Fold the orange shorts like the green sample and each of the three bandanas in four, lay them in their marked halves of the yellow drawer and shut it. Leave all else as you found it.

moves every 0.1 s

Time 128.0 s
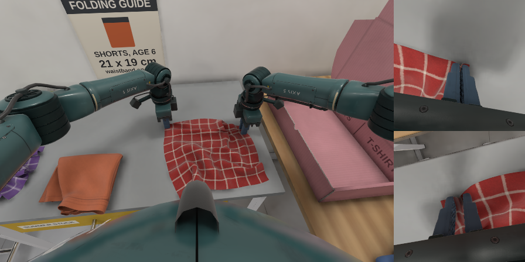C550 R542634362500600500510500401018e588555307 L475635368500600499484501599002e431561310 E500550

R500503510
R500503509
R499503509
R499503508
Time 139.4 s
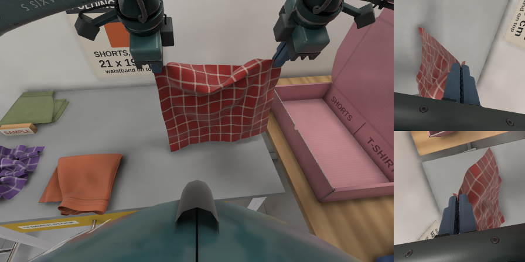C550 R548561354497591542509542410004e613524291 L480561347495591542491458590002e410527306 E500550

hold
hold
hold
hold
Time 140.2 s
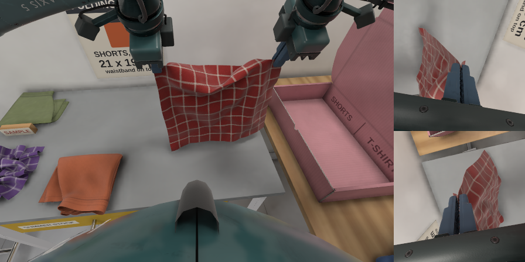C550 R548561354497591542509542410004e613524291 L480561347495591542491458590002e410527306 E500550

hold
hold
hold
hold
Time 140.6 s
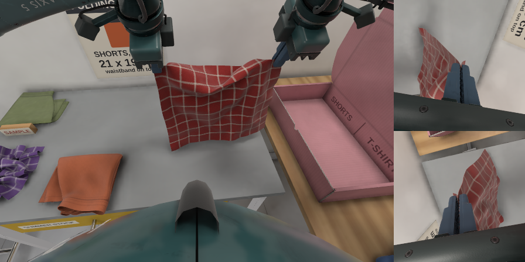C550 R548561354497591542509542410004e613524291 L480561347495591542491458590002e410527306 E500550

hold
hold
hold
hold
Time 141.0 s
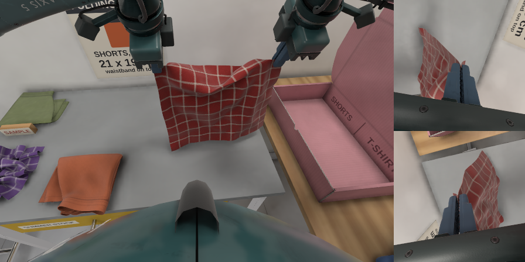C550 R548561354497591542509542410004e613524291 L480561347495591542491458590002e410527306 E500550

hold
hold
hold
hold
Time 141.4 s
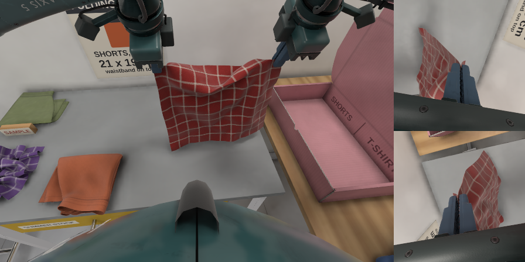C550 R548561354497591542509542410004e613524291 L480561347495591542491458590002e410527306 E500550

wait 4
R501499497 L499500498
R501499495 L498499495
R502498491500500501500 L497498491
R503498489 L496497488
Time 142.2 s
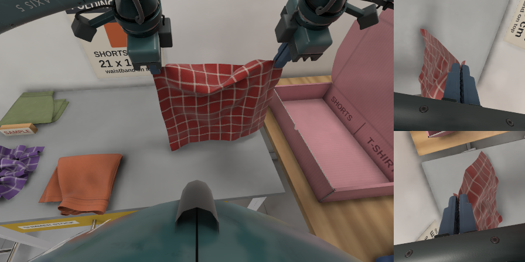C550 R549561352496591542509542410004e614524290 L479561345496591542491458590002e409527305 E500550

R504497486 L495497485
R504497486 L495497484
R504497486 L495497485
R503498487 L496498487
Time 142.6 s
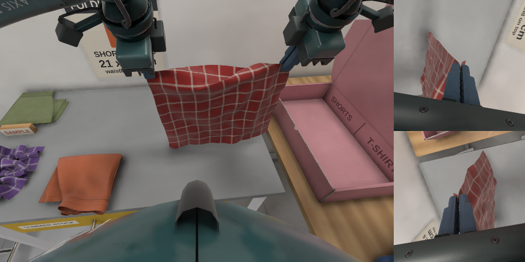C550 R551560346496591542509542410004e617524287 L477560339496591542491458590002e406526304 E500550

R503498490 L497498490e494495496
R502498494 L498499493e495493496
R501499497
L499500499
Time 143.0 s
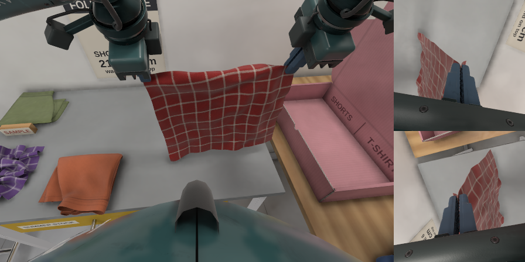C550 R551559343496591542509542410004e618524285 L476559336496591542491458590002e405524303 E500550

hold
R500500500501500501500
hold
R500500500500500500500
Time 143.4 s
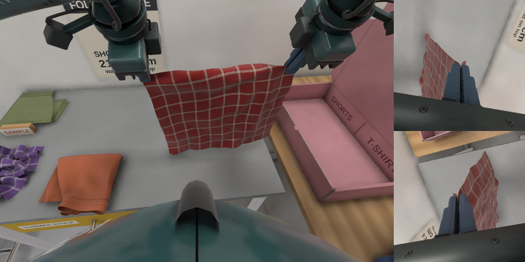C550 R552559343495590542509543410004e619524284 L476559335496591542491458590002e405524302 E500550

hold
hold
hold
hold
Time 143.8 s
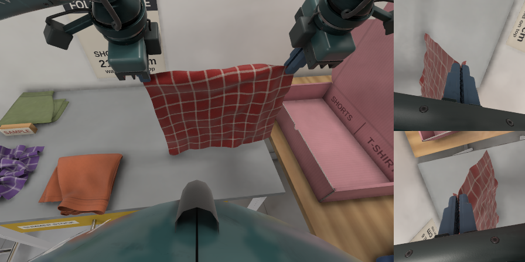C550 R551559343496591542509542410004e618524285 L476559335496591542491458590002e405524302 E500550

hold
R500499499 L500499499
hold
hold
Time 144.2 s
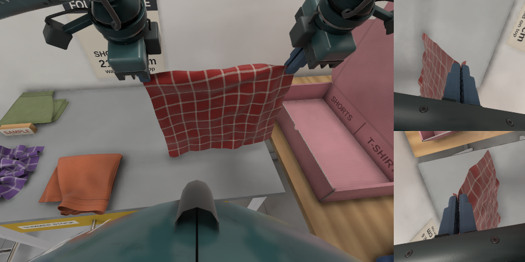C550 R551559343496591542509542410004e619524285 L476559335496591542491458590002e405524302 E500550

hold
hold
hold
hold
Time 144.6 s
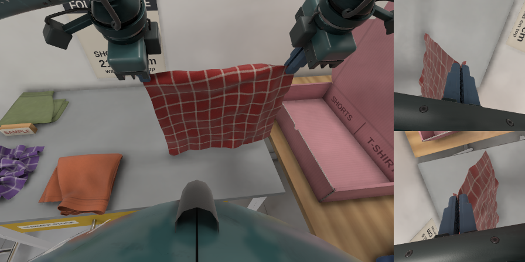C550 R551559343496591542509542410004e619524285 L476559335496591542491458590002e405524302 E500550

hold
hold
hold
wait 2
R500503503 L500502503500500499500
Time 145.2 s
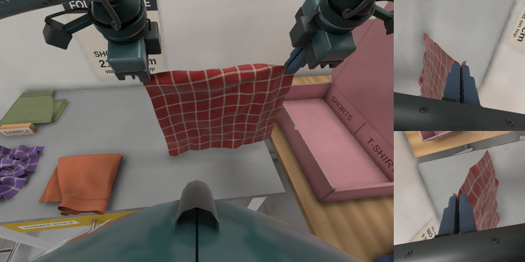C550 R551559343496591542509542410004e619524285 L476559335496591542491458590002e405524302 E500550

R499505506 L499505506
R498508509 L497508509
R497510511 L496510512
R497512514 L496512514
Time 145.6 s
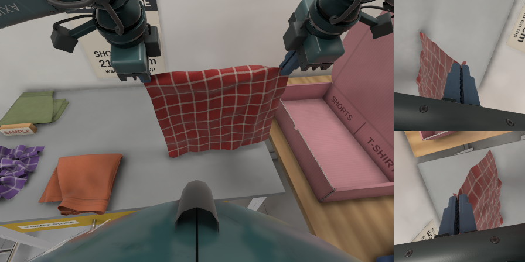C550 R550562347496591542509542410004e617525286 L475562340496591542491458590002e404526302 E500550

R497513516501500500500 L497513516
R498513516 L498512516
R499512516 L498511517
R498510517 L498510517
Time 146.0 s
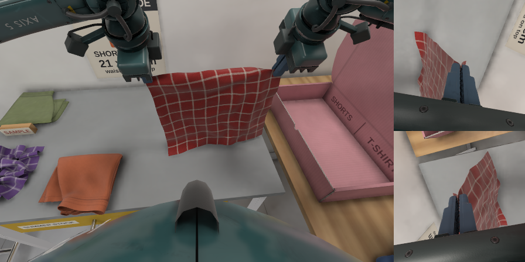C550 R550567353496591542509542410004e615528290 L474567346496591542491458590002e404529303 E500550

R498510517 L498510517
R499510518 L498510518
R499510518 L498510518
R498510518 L498510518
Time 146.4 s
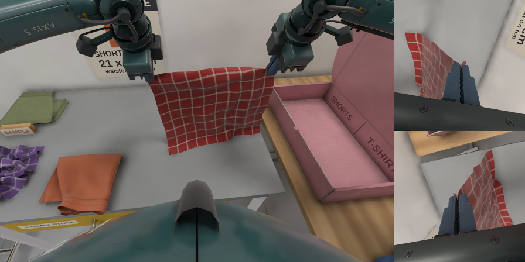C550 R549572361495591542509542410004e612530293 L473572354496591542491458590002e405532304 E500550

R498509518 L499510518
R499509518 L498509518
R499510518 L498509518
R498510518 L498510517
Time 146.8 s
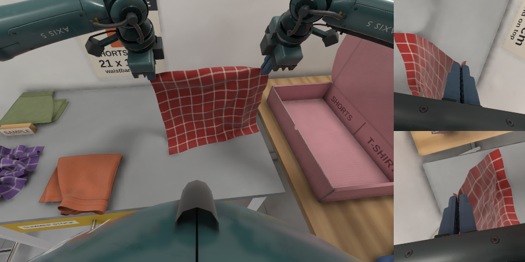C550 R548576368495591542509542410004e608532297 L472576361496591542491458590002e407534305 E500550

R498509517e490500508 L498510517
R499509517500500499500 L498510518
R498509518 L498510518
R498511518 L498510518
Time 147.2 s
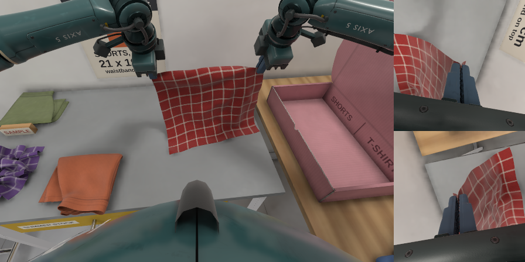C550 R547581377496591542509542410004e603532300 L471581369496591542491458590002e409536306 E500550

R499510517 L499509517
R499509516 L499509516
R499508515 L498509515
R498506512 L498507512
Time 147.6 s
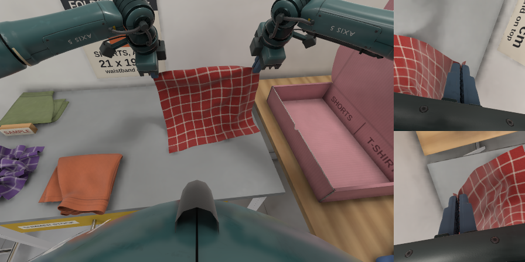C550 R547584384496591542509542410004e599535303 L471585376496591542491458590002e412538308 E500550

R499504508 L499504509
R500502504
hold
R500500500
hold
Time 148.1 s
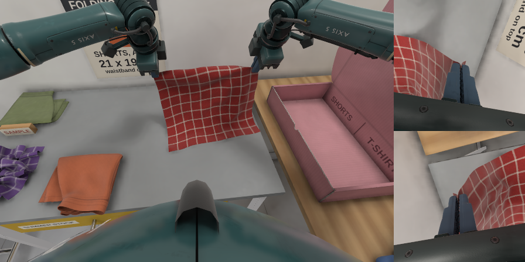C550 R546585385496591542509542410004e597535304 L471585378496591542491458590002e413539308 E500550

hold
hold
R499501501 L499501503
R498503503 L497501507
R497506505 L496503511
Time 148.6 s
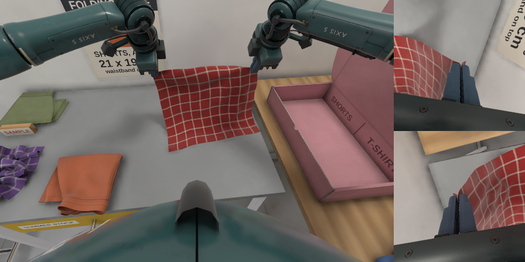C550 R546586386496591542509542410004e596535305 L470586379496591542491458590002e413539308 E500550

R496508506 L496503513
R496510507 L495505515
R496510508 L494506515
R496510509 L495507514
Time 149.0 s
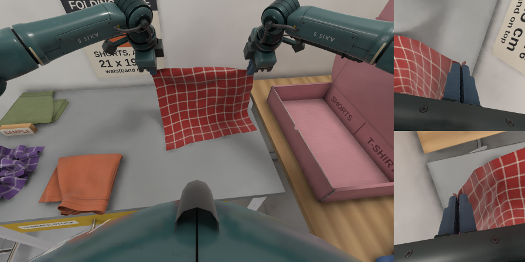C550 R544590389496591542509542410004e593537306 L468588386496591542491458590002e416540309 E500550

R496511510 L496507513501499500500
R496512509 L495508512
R496511509 L495509512
R496511510 L496510511
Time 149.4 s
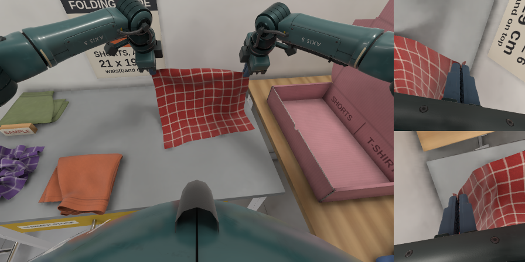C550 R542595393496591542509542410004e589540309 L466591391496591542490458590002e418541310 E500550

R497512510 L497511509
R498512510 L497512508
R498511509 L497512506
R498509507 L498509505
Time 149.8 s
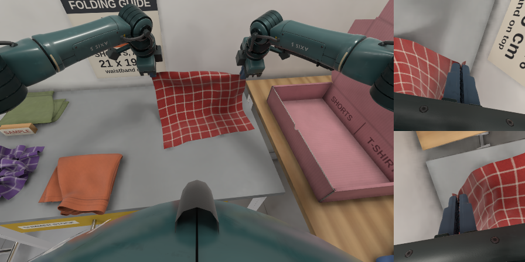C550 R541600397496591542509542410004e584543310 L465596394496591542491458590002e421544311 E500550

R499506505 L499507503
R499503503
hold
L500500500
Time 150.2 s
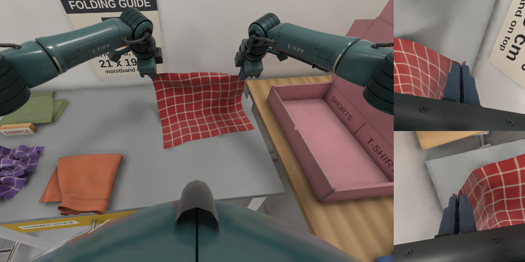C550 R541601398496591542509542410004e582544311 L465598394496591542491458590002e421545311 E500550

hold
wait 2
R500500504500499500500 L500502498500499500500
R499502508500498500500 L501505496500498500500
R498504513500496500500 L501508493500496500500
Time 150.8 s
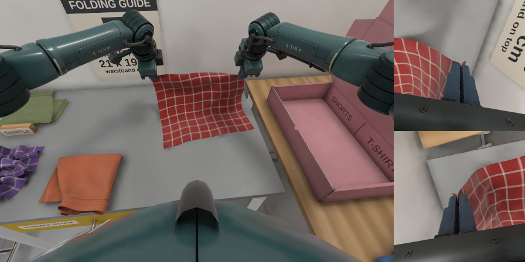C550 R541602400495591542511542410004e580544311 L465599393495591542489458590002e421545311 E500550

R498505515501494500500 L502510491500494500500
R499505515501493500500 L503512488499494501500
R499506512501493500500 L503512487499493501500
R499506508500494500500 L503512486500494500500
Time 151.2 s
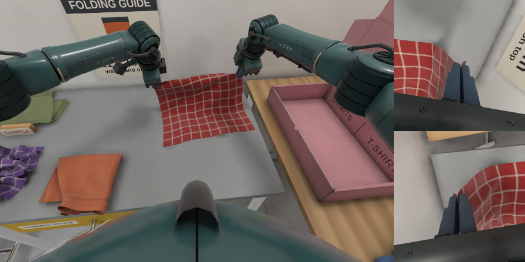C550 R540605406491590542519543412004e572546313 L466604388490591541480458589002e420547310 E500550

R500506504501495500500 L503511485500495500500
R501507498 L504509485501497500500
R503508492502499500500 L504508485
R504507487 L504507484501500501500
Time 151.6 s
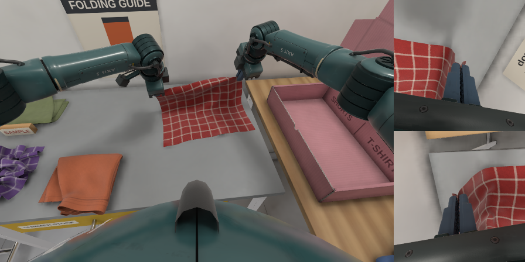C550 R541607404489590543523544413004e574548312 L468608382489590542477457587002e418549309 E500550

R505507483501500501500 L504507483501500501500
R505507481501500501500 L505507483
R505508479502500500500 L505507483502500500500
R505508480 L504507484
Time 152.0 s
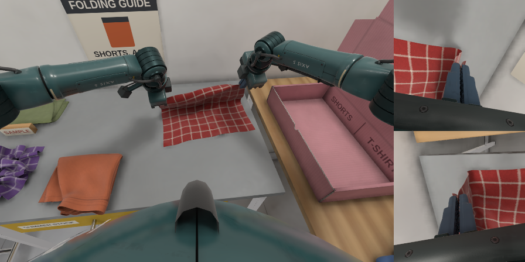C550 R543610397489589545522546414004e586549309 L469610375489589544478455586002e415550308 E500550

R505509480501500501500 L504508484501500501500
R504510483501500501500 L504509485501500501500
R504511485 L504510486
R504510486501499500500 L504510486502499500500
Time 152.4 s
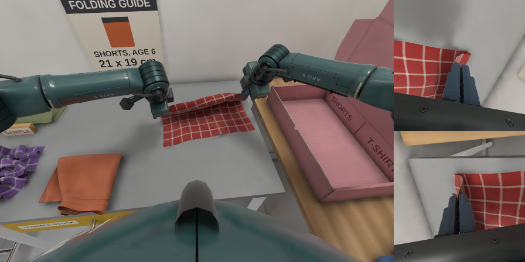C550 R545614389488588546522548415004e594550305 L471614368488588546478453585002e413552307 E500550

R504511486502499500500 L504511486
R504512487502500501500 L504512486502500501500
R503512487 L503512487
R503512488501500500500 L503512488
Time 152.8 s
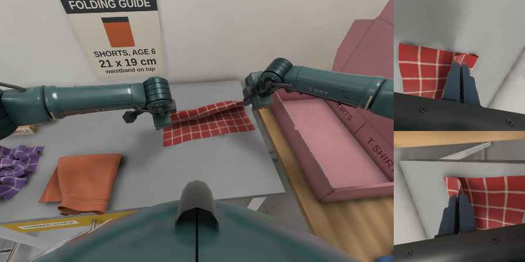C550 R546619384487587548522550416004e600552301 L473619363487587548478450584002e412555306 E500550

R503513488502500500500 L503513487501500500500e500504499
R503514488 L503514487502500500500
R504514488501500501500 L503513488502500500500
R503514489501500501500 L503513489501500501500
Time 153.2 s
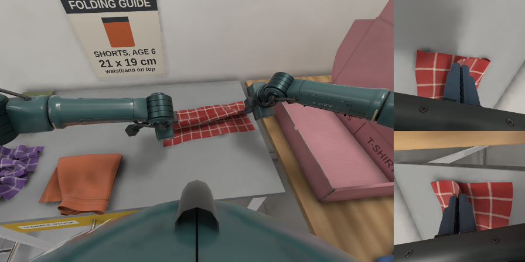C550 R548625378486585550521552417004e603555298 L474625357487586550478449583002e412558305 E500550

R502513490502500500500 L503513491501500501500
R502510492 L502511493
R501507495 L501507495501500500500
R501504498 L501503497
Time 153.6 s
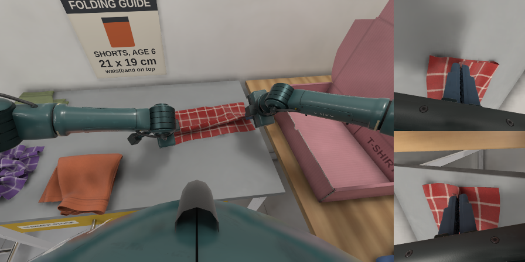C550 R548629375487585551521553418004e605557296 L475629354486585551479447582002e413560305 E500550

hold
hold
hold
R500501499 L500502502499501500500
R501503498498501500500 L500505504
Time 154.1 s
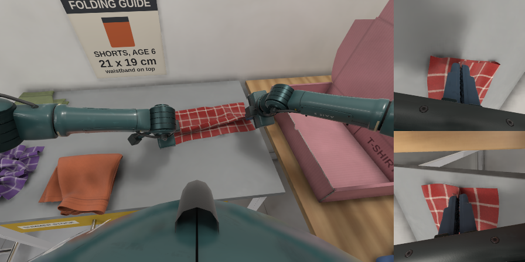C550 R548629375487585551521553418004e605557296 L475629354487585551479448583002e413561305 E500550

R502505498497502499500 L500506504498502499500
R501505498 L500505504498502499500
R500503499
hold
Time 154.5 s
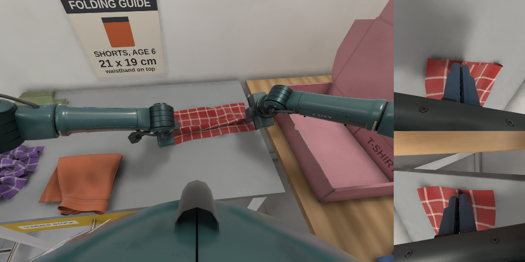C550 R549631374488586549520551416004e604558297 L475631356488586549480450584002e413561304 E500550

hold
R501500497497500500518 L501500498498500499520
R501500494494500499500 L502500495495500499500
R502500492492500498500 L502499491492500498500
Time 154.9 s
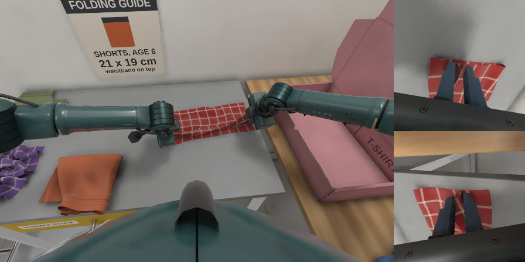C550 R549631373489588546520547414014e604557297 L475631355489588546480453586014e413561305 E500550

R503501489490500498500 L503500488491500497500
R504500486489501497500 L503500486490500497500
R504500485490501497500 L504500485490500498500
R503501484490500498500e499492503 L504500484490500498500
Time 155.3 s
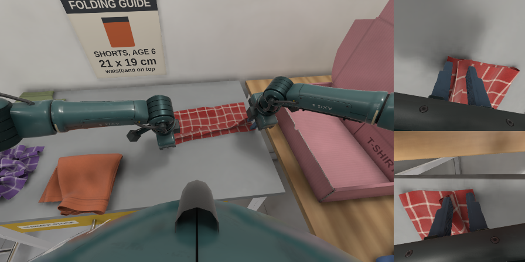C550 R551631367493595531521532408022e604555298 L477631348493595531478468592022e413560304 E500550

R504501484489500498500e499494502 L504501484489500498500
R504500485489500498500e498497502 L503501485489500497500
R503499486490500498500 L503500486490500497500
R503496488491500498500 L503497487491500498500
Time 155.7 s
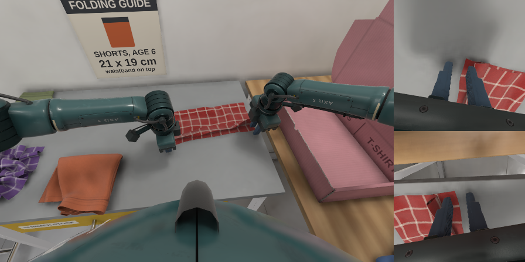C550 R552631360496599516522517404022e603553299 L478631342496599517477483596022e412560304 E500550

R502492488492500498500 L503492488492500498500
R502488491493500498500 L503488491493500498500
R501486493494500498500 L502486494494500499500
R500485497495500499500 L501486497495500499500
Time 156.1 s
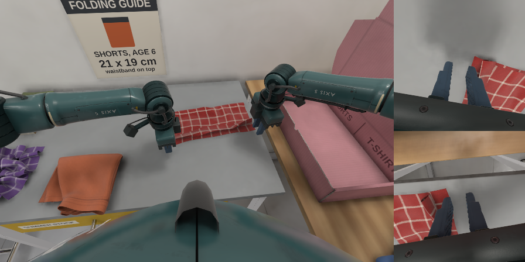C550 R553626357498600506523507403022e603551300 L479626338498600507477493597022e412559304 E500550

R500486499 L500486499
R500487501498500500500 L499486501498500499500
R500486502497500499500 L500485502498500499500
R499485504 L499486503497500500500
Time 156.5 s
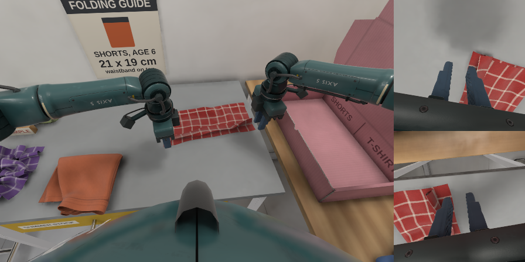C550 R553620357499600502523503403022e602548301 L479620339500600504477496597022e411556305 E500550

R499485505498500499500 L499486505
R499486506498500500500 L499486506498500500500
R498486507498500500500 L499486507498500499500
R498490507 L498489507
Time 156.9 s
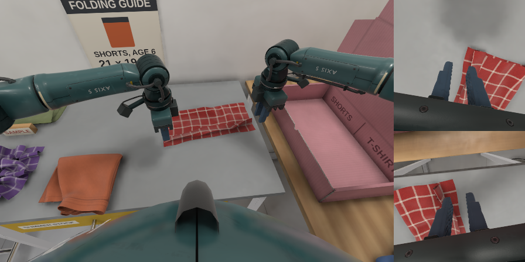C550 R552614360500600500523500403022e600546302 L479614342500600501477499597022e412553306 E500550

R498493506499500500500 L499492505
R500496503 L499496503499500500500
R500498501
hold
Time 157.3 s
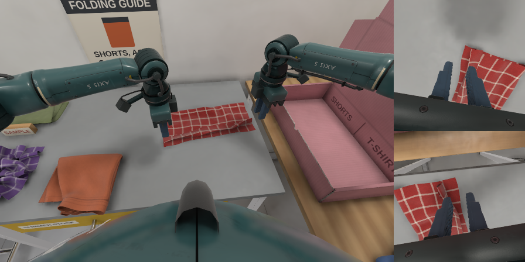C550 R552613361499600499523499403022e598545303 L478613343500600500477500597022e412552306 E500550

hold
R498500501500498499540 L502501502501503500540
R496500502500494499540 L503501504501506501540
R493500503501490499540 L504500506500509501540
R491501504501488499536 L506500508500512501535
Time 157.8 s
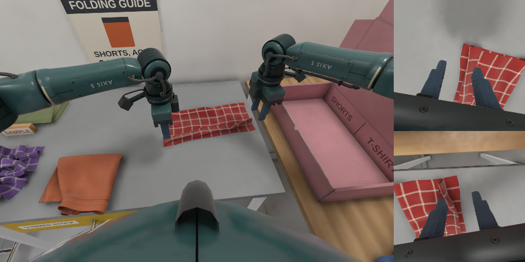C550 R551613362501600500531500405043e597545304 L479613344499600500485500599044e414552307 E500550

R489501504501486499500 L507500509501515501500
R490501504501484500500 L507500509502516502500
R490501505502484500500 L507500509501516502500
R490501505502484499500 L507501510501516501500
